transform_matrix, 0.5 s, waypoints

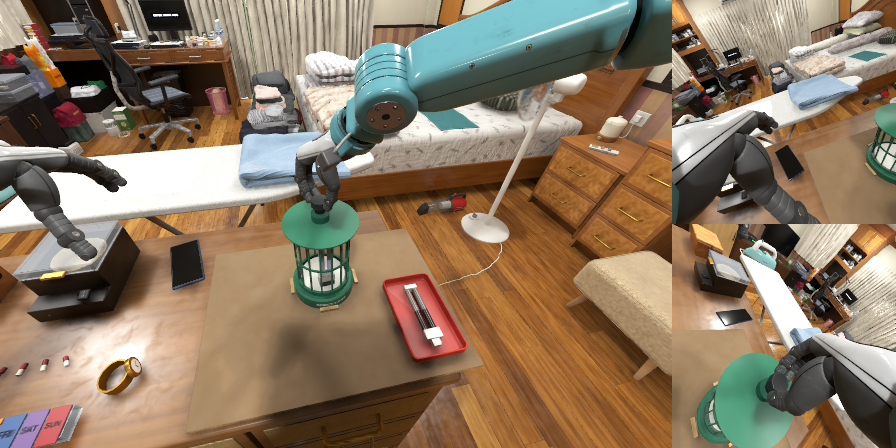R 527 -113 251, 0 0 -100, 90 43 0, 24, tips 15 28 124, 24 67 125, 6 66 124. L 511 182 301, 2 -39 -92, -100 -4 0, 96, tips 14 27 114, 21 -121 115, 4 -122 116. Base. Head -17 42. Camera 153 -25 536, 71 -22 -67, -30 -95 0
right matrix: -0.427 0.904 -0.001 0.527 0.904 0.427 -0.004 -0.113 -0.003 -0.003 -1.000 0.251; gripper: 0.024; thumb: 0.015 0.028 0.124; index: 0.024 0.067 0.125; middle: 0.006 0.066 0.124
left matrix: 0.038 -0.999 0.019 0.511 -0.919 -0.042 -0.393 0.182 0.394 -0.002 -0.919 0.301; gripper: 0.096; thumb: 0.014 0.027 0.114; index: 0.021 -0.121 0.115; middle: 0.004 -0.122 0.116
base: 0.000 0.000 0.000
head: -0.304 0.729

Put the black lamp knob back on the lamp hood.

right matrix: 0.597 0.802 -0.002 0.528 0.802 -0.597 0.002 -0.113 0.000 -0.003 -1.000 0.250; gripper: 0.009; thumb: 0.017 0.042 0.120; index: 0.023 0.060 0.123; middle: 0.006 0.059 0.122
left matrix: 0.038 -0.999 0.019 0.512 -0.919 -0.042 -0.393 0.181 0.393 -0.003 -0.919 0.302; thumb: 0.015 0.027 0.114; index: 0.021 -0.120 0.115
head: -0.303 0.729
